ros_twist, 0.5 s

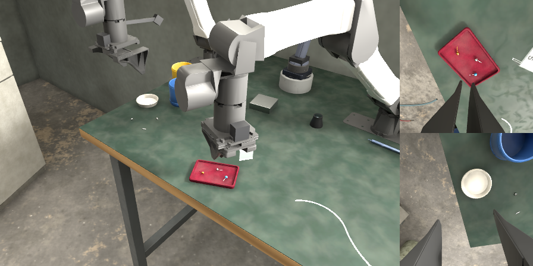R 400 -293 118, 2 -1 -100, -6 100 -1, 75. L 490 96 72, 6 4 -100, -92 38 -4, 14. Camera 912 453 518, -59 -56 -58, -69 73 -1

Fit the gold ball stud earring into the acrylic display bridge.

right_twist: {linear: {x: 0.000, y: 0.000, z: 0.000}, angular: {x: 0.00, y: 0.00, z: 0.00}}
right_gripper: {position: 0.075}
left_twist: {linear: {x: 0.027, y: -0.051, z: -0.040}, angular: {x: 0.02, y: -0.01, z: 0.49}}
left_gripper: {position: 0.014}
